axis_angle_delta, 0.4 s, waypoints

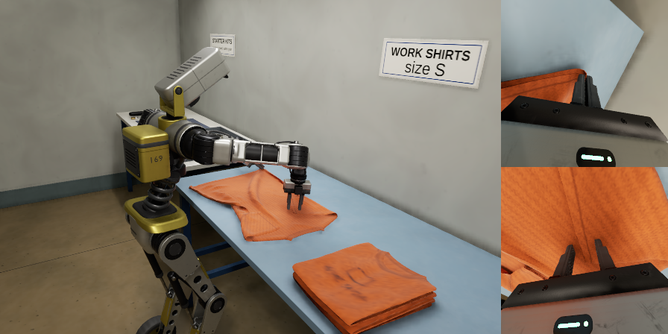R 499 -198 22, -5 4 -100, 81 -58 -7, 38. L 689 260 31, 69 -9 -72, 71 -8 70, 2. Base. Camera -541 -1208 724, 58 74 -34, 79 -61 2

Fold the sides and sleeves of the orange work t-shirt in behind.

right position: -0.1 0.0 -0.5
left position: 0.0 0.0 0.0; rotation: 0.21 -0.97 0.14 0.1; gripper: 0.0
base: 0.0 0.0 0.0
